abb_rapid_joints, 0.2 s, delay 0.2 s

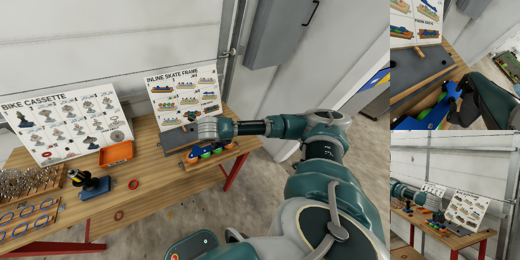R joints 71 64 -87 128 46 -109 129, 427 -278 66, 0 -1 -100, 38 -93 1, 16, tips 16 25 106, 17 68 107, 7 43 74, -10 41 65, -21 39 59. Torso joints 706. Base. Head -23 48. Camera 126 -35 575, 62 -26 -74, -39 -92 0
MoveAbsJ [70.6,64.0,-87.2,128.2,45.8,-108.9,129.4], vmax, fine, tool0;
g_MoveTo 16.2;
Set_thumb [16.5,24.8,106.0];
Set_index [17.1,68.4,107.4];
Set_middle [6.6,43.4,73.6];
Set_ring [-9.8,40.7,65.4];
Set_little [-21.3,39.2,59.3];
Set_torso [705.6];
Set_base [0.0,0.0,0.0];
Set_head [-22.7,47.8];

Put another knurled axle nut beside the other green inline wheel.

MoveAbsJ [70.8,74.5,-88.5,130.3,37.5,-86.3,100.7], vmax, fine, tool0;
Set_thumb [16.6,24.8,105.9];
Set_index [16.9,69.1,107.5];
Set_middle [6.6,43.4,74.6];
Set_ring [-9.8,39.7,66.6];
Set_little [-20.9,39.2,59.5];
Set_head [-22.5,47.8];
